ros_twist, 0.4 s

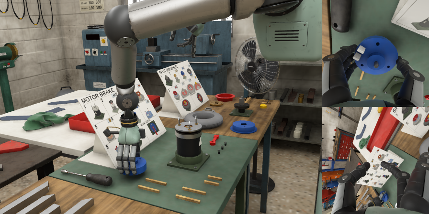R 556 -258 440, 78 -3 -62, -55 -52 -66, 25, tips 0 -22 145, 23 101 131, 0 20 147, -23 100 132. L 533 181 48, 0 0 -100, 26 -97 0, 94, tips 0 58 145, 23 -49 147, 0 -54 147, -23 -48 147. Base. Camera -50 987 543, 47 -84 -28, -88 -48 -5

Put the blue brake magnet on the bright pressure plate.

right_twist: {linear: {x: -0.001, y: 0.001, z: 0.001}, angular: {x: 0.00, y: 0.00, z: 0.00}}
right_gripper: {position: 0.025}
right_thumb: {thumb_x: 0.000, thumb_y: 0.000, thumb_z: 0.000}
right_index: {index_x: 0.000, index_y: 0.000, index_z: 0.000}
right_middle: {middle_x: 0.000, middle_y: 0.000, middle_z: 0.000}
right_ring: {ring_x: 0.000, ring_y: 0.000, ring_z: 0.000}
left_twist: {linear: {x: -0.033, y: -0.041, z: 0.202}, angular: {x: 0.00, y: -0.01, z: -0.16}}
left_gripper: {position: 0.080}
left_thumb: {thumb_x: 0.000, thumb_y: 0.000, thumb_z: 0.000}
left_index: {index_x: 0.000, index_y: 0.000, index_z: 0.000}
left_middle: {middle_x: 0.000, middle_y: 0.000, middle_z: 0.000}
left_ring: {ring_x: 0.000, ring_y: 0.000, ring_z: 0.000}
cmd_vel: {linear: {x: 0.000, y: 0.000}, angular: {z: 0.000}}
